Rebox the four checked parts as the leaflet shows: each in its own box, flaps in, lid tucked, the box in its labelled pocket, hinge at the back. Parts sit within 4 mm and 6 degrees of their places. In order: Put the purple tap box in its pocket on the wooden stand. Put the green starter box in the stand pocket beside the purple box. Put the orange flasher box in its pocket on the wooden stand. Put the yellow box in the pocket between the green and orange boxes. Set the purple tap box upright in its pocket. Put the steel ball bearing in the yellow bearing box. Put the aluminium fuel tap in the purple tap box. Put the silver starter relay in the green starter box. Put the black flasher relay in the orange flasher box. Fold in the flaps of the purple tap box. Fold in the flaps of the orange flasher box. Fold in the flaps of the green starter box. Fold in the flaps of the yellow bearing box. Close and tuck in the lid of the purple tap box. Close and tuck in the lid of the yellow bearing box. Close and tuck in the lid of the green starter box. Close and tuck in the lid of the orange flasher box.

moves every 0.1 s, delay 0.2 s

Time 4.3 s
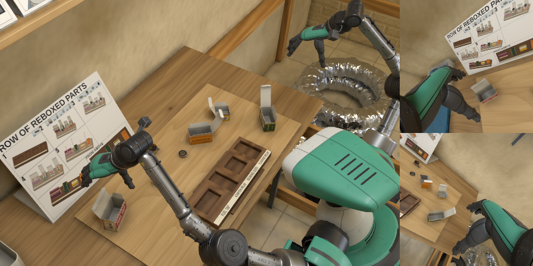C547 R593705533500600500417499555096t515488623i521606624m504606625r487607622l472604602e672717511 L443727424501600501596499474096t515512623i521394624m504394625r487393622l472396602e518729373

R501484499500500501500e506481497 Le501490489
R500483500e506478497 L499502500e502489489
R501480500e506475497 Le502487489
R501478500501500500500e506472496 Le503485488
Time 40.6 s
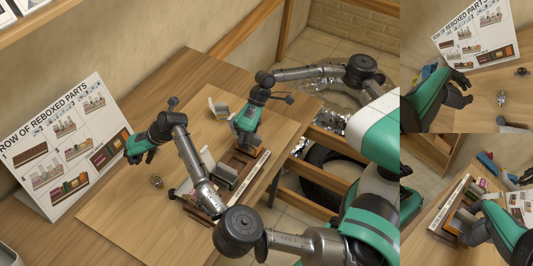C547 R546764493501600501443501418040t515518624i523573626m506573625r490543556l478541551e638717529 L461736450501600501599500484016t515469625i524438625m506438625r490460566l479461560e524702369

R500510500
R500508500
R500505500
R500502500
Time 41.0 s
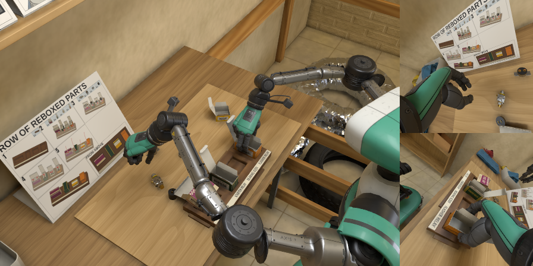C547 R546768494501600501442501418040t515518624i523573626m506573625r490543556l478541551e638719529 L461736450501600501599500484016t515469625i524438625m506438625r490460566l479461560e524702369

hold
hold
Rt501509499i500495499m499495499
Rt500503500i500498500m500498500
Rt500499500i500501500m500501500
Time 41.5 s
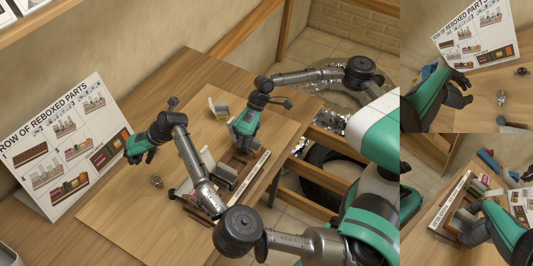C547 R546768494501600501442501418040t515518624i524573626m506573625r490543556l478541551e638719529 L461736450501600501599500484016t515469625i524438625m506438625r490460566l479461560e524702369

Rt500499500i500502500
Rt500499500i500502500m500502500
Rt500498500i500502500m500503500
Rt500495500i500506500m500506500r500499501l500499501
Rt500496500r500499502l501498503
Rt500498500r500498506l501498505
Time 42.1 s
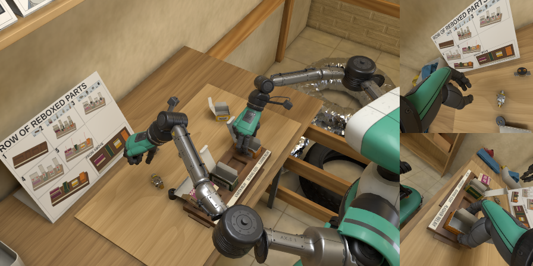C547 R546768494501600501442501418046t514515624i524576626m506577625r490543556l478541551e638719529 L461736450501600501599500484016t515469625i524438625m506438625r490460566l479461560e524702369

Rr500499504
R501498500t501499500i500502500m500502500r500497504
R501488500t501497500i500504500m500503500r500498504l500500502
R500475500500501500500t500504500i500497500m500497500r500500505l500500504
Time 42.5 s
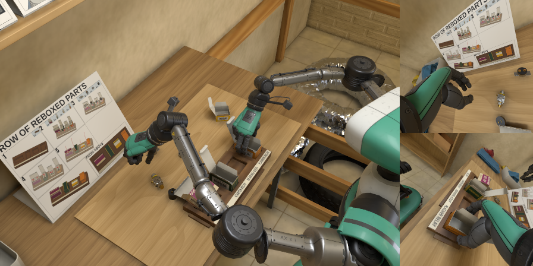C547 R546768494501600501442501418054t514512624i524581626m506581625r490541561l479539556e638719529 L461736450501600501599500484016t515469625i524438625m506438625r490460566l479461560e524702369

R499459503500504500500t500510500i500490500m500490500r500501503
R497449508500507500500t500512500i500488500m500488500e503480499
R495448517500512500500t500511500i500488500m500488500e502476498
R492455526500516500500t500510500i500494500m500495500
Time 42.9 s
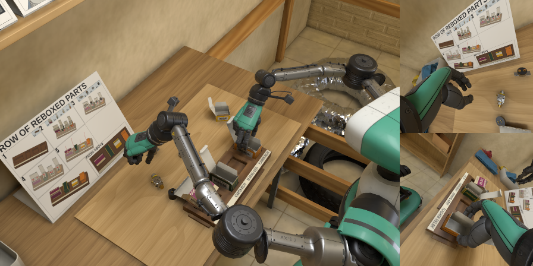C547 R546757494501600501440501420043t515517625i524576626m506576625r490540566l478539560e639714529 L461736450501600501599499484016t515469625i524438625m506438625r490460566l479461560e524702369

R489468538500520500500t500503500i500494500m500495500
R487482548500522500500t500504500m500496500
R484498557500525501500t500503499i500496499m500497499l501500499
R483512561501526501500t500502500i500499500m500499500l501500500
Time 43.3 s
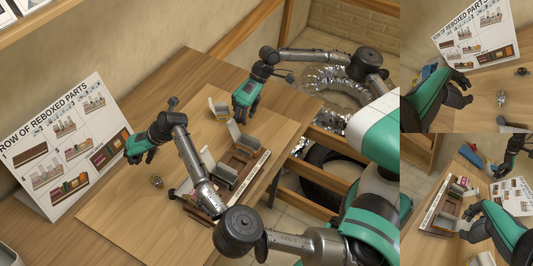C547 R542741506501600500423501436024t515527625i524566626m506567625r490540566l478539560e640708528 L461736450501600501599500484016t515469625i524438625m506438625r490460566l479461560e524702369

R484526560501527500500e499504500
R484535556501526501500
R487543546501523501500
R490546536501519501500
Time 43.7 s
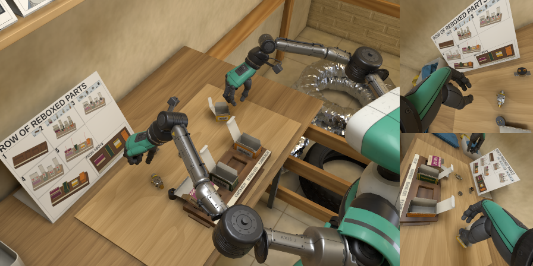C547 R536746530501600499406500467021t515529625i524564626m506565625r490540566l479539560e639710528 L461736450501600501599500484016t515469625i524438625m506438625r490460566l479461560e524702369

R494539521501514501500
R497527510501509501500
R500514502
hold
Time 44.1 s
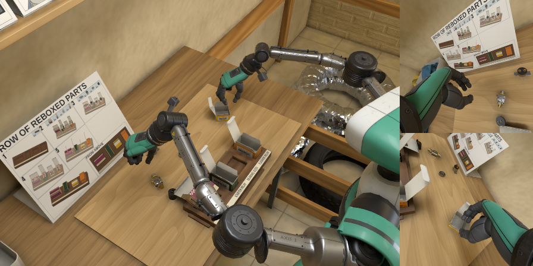C547 R532762543500600499400499491021t515529625i524564626m506565625r490540566l479539560e638715528 L461736450501600501599499484016t515469625i524438625m506438625r490460566l479461560e524702369

R500501499
hold
hold
R501510499e499500501
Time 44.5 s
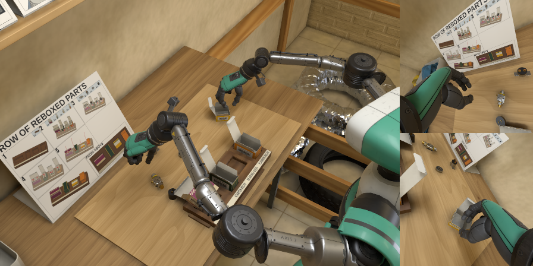C547 R532765543499600500400499493021t515529625i524564626m506565625r490540566l479539560e638716528 L461736450501600501599500484016t515469625i524438625m506438625r490460566l479461560e524702369

R502519499
R502523499
R500517500500500500500
R500511499
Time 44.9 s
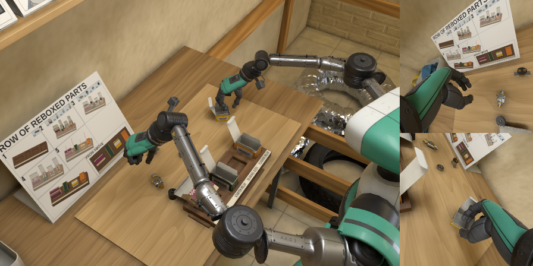C547 R533770542499600500400499493021t515529625i524564626m506565625r490540566l479539560e638717529 L461736450501600501599499484016t515469625i524438625m506438625r490460566l479461560e524702369

hold
hold
Rt500503500i500496500m500497500
Rt500505500i500494500m500495500
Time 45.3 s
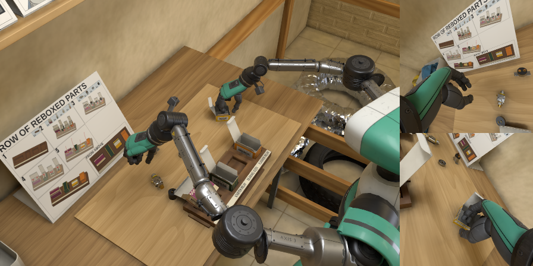C547 R532773542500600500400500493021t515529625i524564626m506565625r490540566l479539560e638718529 L461736450501600501599500484016t515469625i524438625m506438625r490460566l479461560e524702369

Rt500505500i500493500m500495500
Rt500505500i500493500m500495500
Rt500505500i500493500m500495500
Rt500505500i500493499m500495500
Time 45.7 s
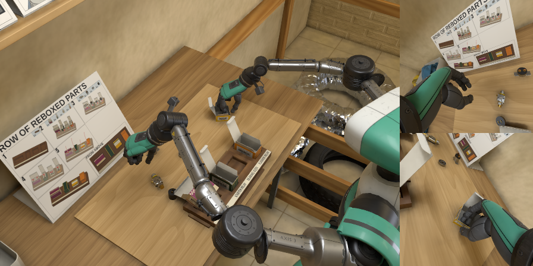C547 R532773542500600500400500493008t515534625i524557626m506559625r490540566l479539560e638718529 L461736450501600501599500484016t515469625i524438625m506438625r490460566l479461560e524702369

Rt500505500m500495500
Rm500495500
Rt500505498i499497499m500499499
Rt501509496i498495498m500497497r500500498l500500498
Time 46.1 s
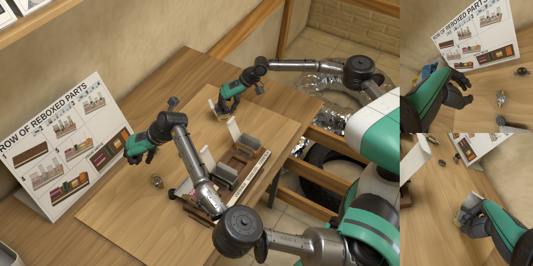C547 R532773542499600500400499493000t515538625i525551626m506554626r490540566l479539560e638718529 L461736450501600501599500484016t515469625i524438625m506438625r490460566l479461560e524702369

R501499500t501512495i498494498m499496497r500500497
R501493500r500500497l501500497
R500486500i498494498r500500497
R500478500r500500497l501500497
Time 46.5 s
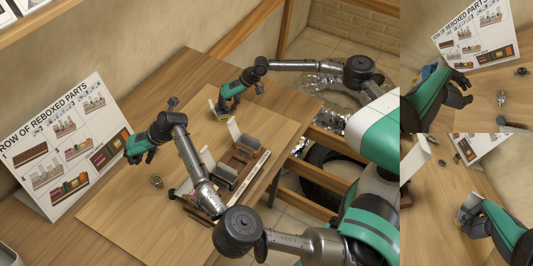C547 R533773542500600500400500493000t515540624i524551626m506554625r490540563l479539557e638718529 L461736450501600501599499484016t515469625i524438625m506438625r490460566l479461560e524702369

R500474500r500500497
R500477500
R500485500r500501497l500500498
R500493500
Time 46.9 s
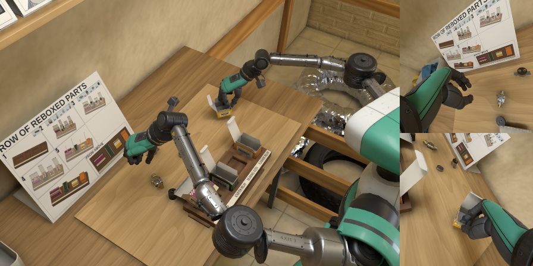C547 R533764542499600500400499493000t515540624i524551626m506554625r490540560l479539554e638715529 L461736450501600501599500484016t515469625i524438625m506438625r490460566l479461560e524702369

hold
Rr499501498l500501499
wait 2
R501488495500501500500r500501499l500501499e503491499
R502475489500502500500
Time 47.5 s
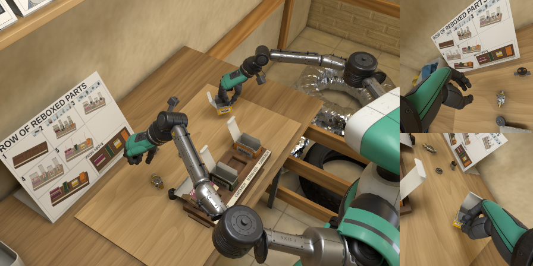C547 R533762542500600500400499493000t515540624i524551626m506554625r490541557l479540552e638715529 L461736450501600501599500484016t515469625i524438625m506438625r490460566l479461560e524702369

R503457479500505501500
R504450471499507501500
R504445461499509501500
R505449454499511501500e508473495
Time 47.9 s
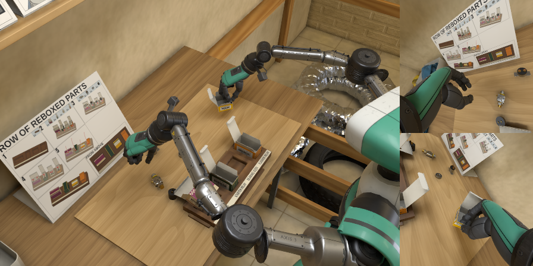C547 R533751537499600500400499497000t515540624i524551626m506554625r490542556l478541551e641708528 L461736450501600501599499484016t515469625i524438625m506438625r490460566l479461560e524702369

R507459445499515501500e507472494
R508471439499518502500e504474493
R509488433499520502500e498478492
R508502432499521503500e491481491
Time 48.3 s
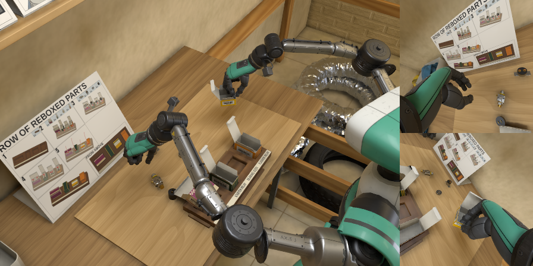C547 R535732517496600499401497514000t515540624i524551626m506554625r490542556l478541551e644698526 L461736450501600501599499484016t515469625i524438625m506438625r490460566l479461560e524702369

R508520435498521503500e483485490
R507532440498521503500e475488488
R507544447499520503500e468493487
R506552454499518502500e461501486
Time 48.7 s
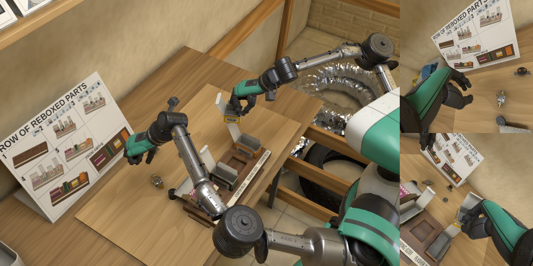C547 R538735491492600499409493541000t515540624i524551626m506554625r490542556l478541551e638691522 L461736450501600501599499484016t515469625i524438625m506438625r490460566l479461560e524702369

R504555466499515502500e462505486
R503553477499512502500
R503542488500508501500
R502526494500505501500
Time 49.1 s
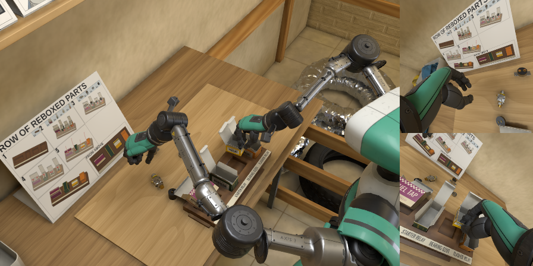C547 R540756475489599501422491561000t515540624i524551626m506554625r490542556l478541551e624693517 L461736450501600501599500484016t515469625i524438625m506438625r490460566l479461560e524702369

R501512498
hold
R500500500
hold
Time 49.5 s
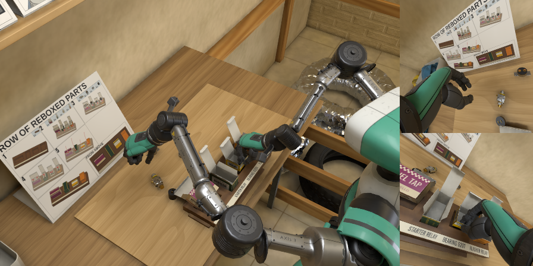C547 R540766473488599501426490566000t515540624i524551626m506554625r490542556l478541551e620696516 L461736450501600501599500484016t515469625i524438625m506438625r490460566l479461560e524702369

hold
R500503500500500501500
R499506499
R499509499500500501500
R499509499
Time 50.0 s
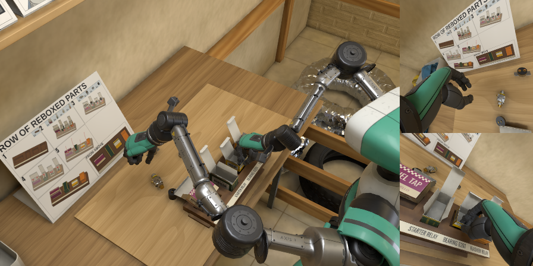C547 R540766473487599501426489566000t515540624i524551626m506554625r490542556l478541551e619697516 L461736450501600501599500484016t515469625i524438625m506438625r490460566l479461560e524702369

R500509500
R501508500
R501505500
hold
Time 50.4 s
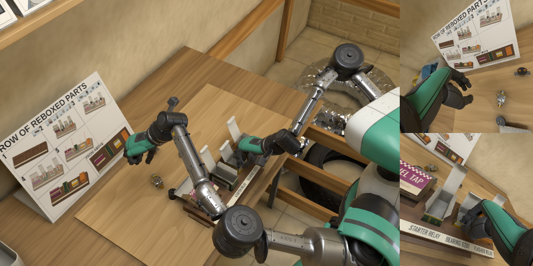C547 R540770472486599501426489566000t515540624i524551626m506554625r490542556l478541551e618699516 L461736450501600501599499484016t515469625i524438625m506438625r490460566l479461560e524702369

Rt502510497i498493497r500501500l500501500
hold
hold
Rt501505498i499497499m500498499
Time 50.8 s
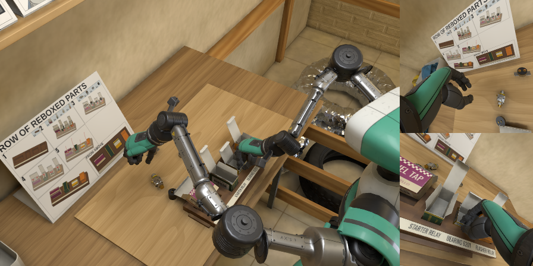C547 R540771472486599501426489566000t515539624i523551625m506554625r490543556l478542551e618699516 L461736450501600501599500484016t515469625i524438625m506438625r490460566l479461560e524702369

Rt500501500i501500500m500501500r500499500l500499500
Rt500499500i500501500
Rt500499500i500502500m500502500
Rt500498500i500502500m500502500
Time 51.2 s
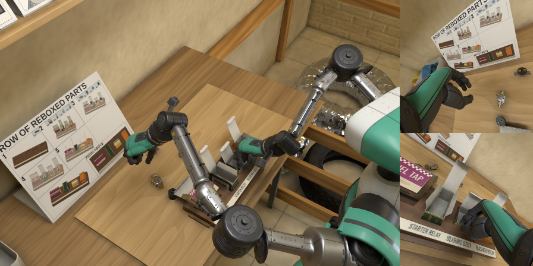C547 R540771472486599501426489566000t514538624i524552626m506555625r490542556l478542551e618699516 L461736450501600501599500484016t515469625i524438625m506438625r490460566l479461560e524702369

Rt500497500i500503500m500503500
R500500500t500493500i500510500m500506500r500500503l501500501
Rt501495500i500509500r500499504l501498505
Ri500506500r500497504l500499504
